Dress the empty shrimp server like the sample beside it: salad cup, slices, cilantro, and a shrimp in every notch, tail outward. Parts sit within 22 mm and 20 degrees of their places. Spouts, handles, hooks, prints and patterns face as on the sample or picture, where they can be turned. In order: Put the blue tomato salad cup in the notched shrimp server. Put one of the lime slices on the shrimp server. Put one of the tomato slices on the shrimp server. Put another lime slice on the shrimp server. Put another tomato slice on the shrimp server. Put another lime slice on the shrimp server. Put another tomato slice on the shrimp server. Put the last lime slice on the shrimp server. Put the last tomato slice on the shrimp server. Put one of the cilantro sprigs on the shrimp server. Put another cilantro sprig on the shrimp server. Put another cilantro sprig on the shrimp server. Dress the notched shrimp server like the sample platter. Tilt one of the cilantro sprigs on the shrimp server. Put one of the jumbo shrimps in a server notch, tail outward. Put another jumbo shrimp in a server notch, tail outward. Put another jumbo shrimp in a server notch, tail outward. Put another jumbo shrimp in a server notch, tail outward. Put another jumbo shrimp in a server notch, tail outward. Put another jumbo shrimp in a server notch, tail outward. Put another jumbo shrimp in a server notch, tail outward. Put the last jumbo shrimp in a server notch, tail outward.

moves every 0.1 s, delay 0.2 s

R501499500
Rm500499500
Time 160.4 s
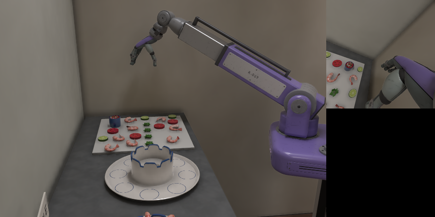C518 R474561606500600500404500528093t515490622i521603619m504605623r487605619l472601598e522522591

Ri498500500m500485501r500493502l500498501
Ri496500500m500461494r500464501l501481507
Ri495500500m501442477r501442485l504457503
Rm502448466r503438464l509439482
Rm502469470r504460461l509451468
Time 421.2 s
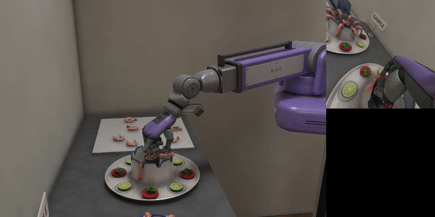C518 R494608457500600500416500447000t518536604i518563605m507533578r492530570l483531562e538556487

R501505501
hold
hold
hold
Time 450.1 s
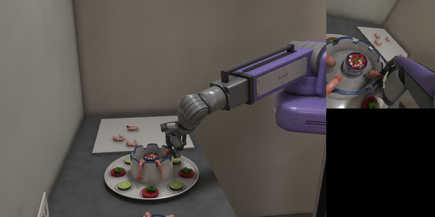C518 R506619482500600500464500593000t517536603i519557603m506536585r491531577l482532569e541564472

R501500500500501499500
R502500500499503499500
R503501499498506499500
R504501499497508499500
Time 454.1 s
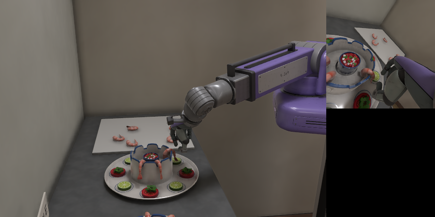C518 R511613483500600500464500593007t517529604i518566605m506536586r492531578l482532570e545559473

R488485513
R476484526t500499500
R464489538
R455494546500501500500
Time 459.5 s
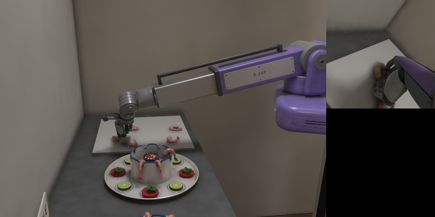C518 R454631540500600500468500595000t518534604i518561604m507533574r492528568l483530559e491575518

R509477487500493501500t500501499i501497499m500501501l500500502
R516475475500483501500m500501503r499501501l500500503
R522476465500473500500m500501504l500500504
R524478461500466500500r500500502
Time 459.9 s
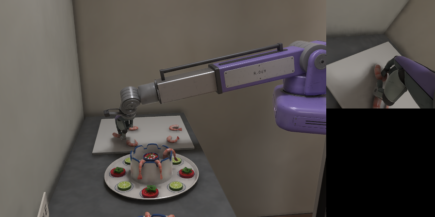C518 R457624535500600500458500591000t518534604i519561605m507533574r492529567l483531560e497569515

R523481462500463500500
R522484464499462500500
R521485465499462500500i500496498
R521485465499462501500m500500499r500500498l501500500
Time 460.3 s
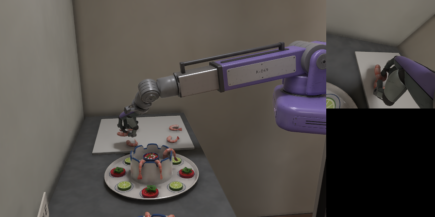C518 R465617520500600500421500562000t518534604i519561605m507533577r492529570l483531562e514562510

R521485465499462501500t500502498m500500498r500500497l501500499
R521485465499463500500t500504498i501494497m500500497l501500498
R521485465499465500500r499500496
R521486465499468500500m500499498
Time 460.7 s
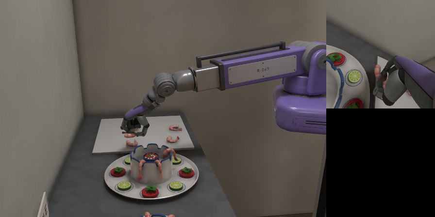C518 R473611506500600500401500516000t518534604i518561604m507533575r492529568l483531561e526558510

R520488468499473500500r499500497l501500499
R515492474499481500500
R511496481499487500500
R507499490
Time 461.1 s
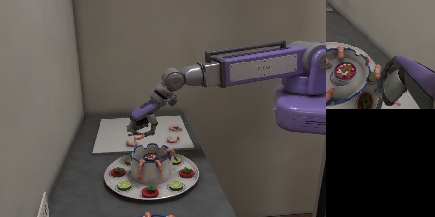C518 R481606492500600500403500477000t518534604i519560604m507532573r492529566l483531559e532554509

R503499496
R501499500
hold
hold
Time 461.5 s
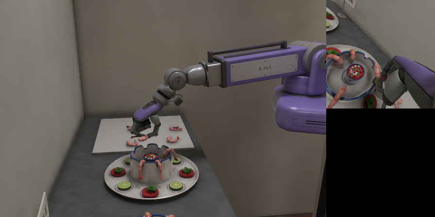C518 R482606490500600500404500473000t518534604i519560604m507532573r492529566l483531559e533554508

R501506499500502500500
R502512498500504500500
R502514498
R502510499
R501506501
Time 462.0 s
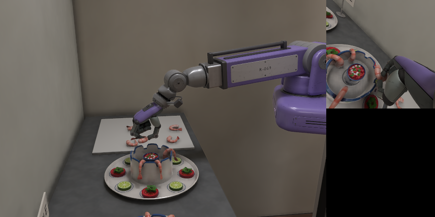C518 R483610490500600500403500476000t518534604i519560604m507532573r492529566l483531559e533557506

R501502501
hold
hold
Rt500502499i501498499r500500499l501500500
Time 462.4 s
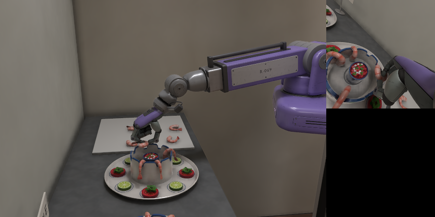C518 R483612489500600500403500477000t518534604i519560604m507532573r492529566l483531559e533558506

Rt499500500i500501500r500500501l500500501
Rt500499500r499500500l500500501
Rr499500500l501500500
Rt501498500i500501500r500500499l501500500
Rt500497500i499503501m500501503r500500502l500500502
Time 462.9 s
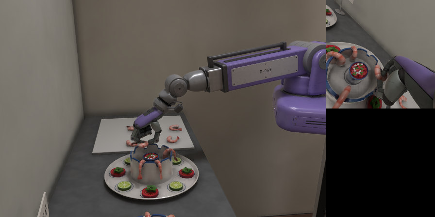C518 R483612489500600500403500477000t517534604i519562605m507532573r492529567l482530559e533558506

Rt500494501i499506501m500502507r500501506l500501506
Rm500501505r500501507l500500505
Rt500497500m500501503r500501507l501500506
Ri500503500m500501503l501500505
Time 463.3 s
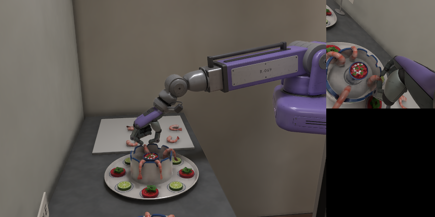C518 R483612489500600500403500477005t518529605i518565605m507534578r492530571l482531562e533558506

Rr500501504l500502506
Rm500501503
Ri499501500m499502506
hold
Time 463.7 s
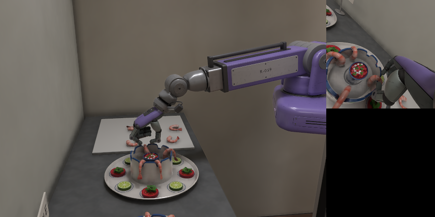C518 R483612489500600500403500477009t518528604i518568605m507535581r492531577l482531568e533558506

R500498501m500501503
R500496501m500501502l500500501
R499495504500498500500m500500501
R496496510500494500500i500499500
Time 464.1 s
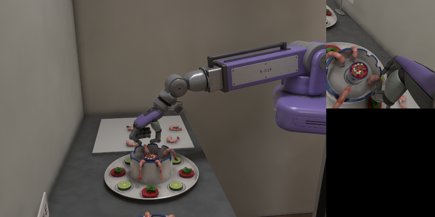C518 R483612489500600500403500477010t518527604i517569605m506536586r492531578l482532570e533558506

R494498514500491500500
R493501514500490500500
R495502511500492500500
R497501506
